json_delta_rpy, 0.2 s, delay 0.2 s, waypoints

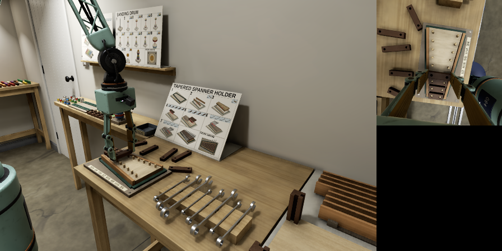R 462 -182 79, 0 0 -100, -100 -1 0, 75. Base. Camera 12 -930 481, 70 62 -34, 66 -75 -1

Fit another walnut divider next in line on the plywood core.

{"arm": {"position": {"x": 0.0, "y": 0.0, "z": -12.0}, "rotation": {"roll": 0.0, "pitch": -0.1, "yaw": 0.0}, "grip": 0.37}, "base": {"forward": 0.0, "left": 0.2, "turn_left": 0.0}}
